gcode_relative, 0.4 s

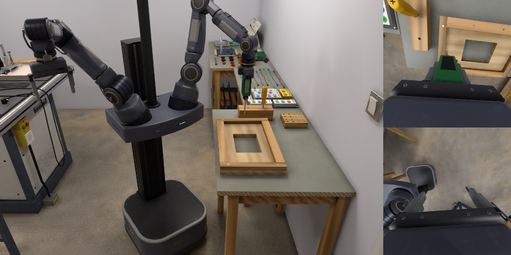R 205 -484 401, 0 0 -100, 0 -100 0, 110. L 287 378 238, 1 0 -100, 82 -57 1, 42. Base. Camera 1305 -619 810, -73 47 -49, 56 83 -2

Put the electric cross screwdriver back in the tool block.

T1 G91 G1 X-0.4 Y0.0 Z0.0
T2 G91 G1 X-54.1 Y69.1 Z-1.0 A0.0 B0.0 C0.0 S31.9
